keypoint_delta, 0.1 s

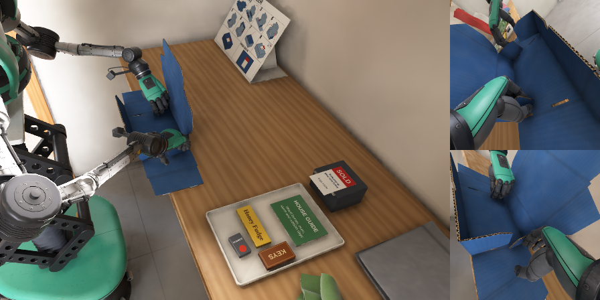R -132 766 770, 9 98 19, 41 -21 89, 49, tips 15 15 124, 20 78 125, 4 79 125, -12 80 122, -27 81 109. L -215 795 1023, 20 97 10, -54 2 84, 0, tips 18 -39 123, 19 -52 125, 4 -50 125, -12 -48 121, -27 -48 109. Base. Camera 1573, 3 69 72, 100 -5 0

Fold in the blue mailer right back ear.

R481501532497502496512500498i501502501m500500501l500500500 L497521502493500503493501503t500480492i500512495m500504497r500500499l501500500
